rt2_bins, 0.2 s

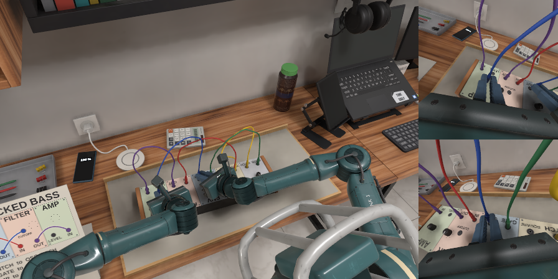R 562 48 98, 80 36 -49, 41 -91 0, 8. L 505 195 141, 80 17 -57, 20 -98 -1, 8. Base. Camera -50 231 919, 66 -23 -71, -32 -95 0

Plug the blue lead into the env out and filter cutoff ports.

0 128 128 125 128 128 128 254 128 128 128 128 128 128 254 128 128 128
